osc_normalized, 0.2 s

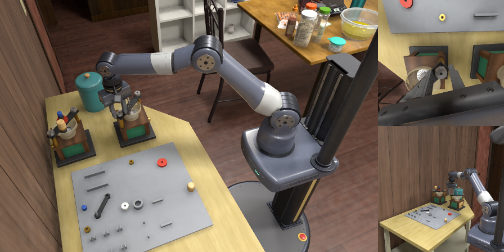R 628 -254 175, 0 -1 -100, 95 32 0, 35. Base. Camera 645 656 977, -22 -67 -71, -95 33 -1

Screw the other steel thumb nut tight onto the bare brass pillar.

[-0.002, 0.001, -0.001, 0.001, 0.004, 0.419, 1.00, 0.000, 0.000, 0.000]
